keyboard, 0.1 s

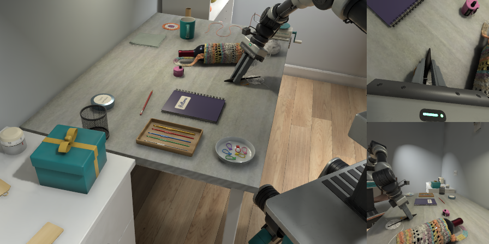R 243 712 1291, -42 90 -14, -31 0 95, 19. Camera 728, 2 59 81, 100 -4 0

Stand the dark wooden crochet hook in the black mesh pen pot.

> a10 s3 x8
